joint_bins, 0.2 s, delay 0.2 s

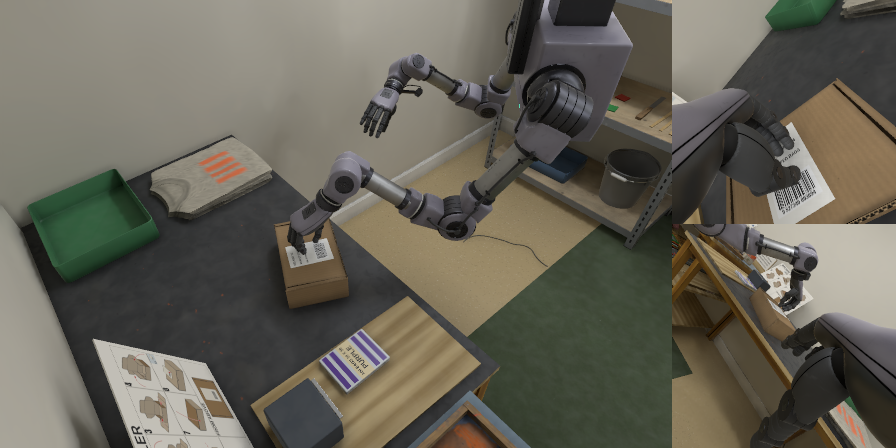R joints 5 22 122 75 -80 -55, 455 -164 110, 27 38 -88, 17 89 43, 96, tips 15 -12 123, 26 104 125, 5 106 125, -16 106 122, -39 99 105. L joints 25 6 98 -8 -89 20, 583 345 105, 0 0 -100, -92 -39 0, 20, tips 15 -30 125, 22 -64 125, 5 -65 125, -12 -64 122, -32 -66 110. Torso joints 419. Base. Camera 316 1134 978, 17 -69 -70, -98 -18 -6

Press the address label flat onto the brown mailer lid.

128 128 128 128 128 128 255 128 128 128 128 128 128 128 128 128 128 128 128 128 128 128 129 128 127 128 128 128 38 128 125 127 128 129 128 128 129 128 128 128 128 128 128 128 128 128 128 128
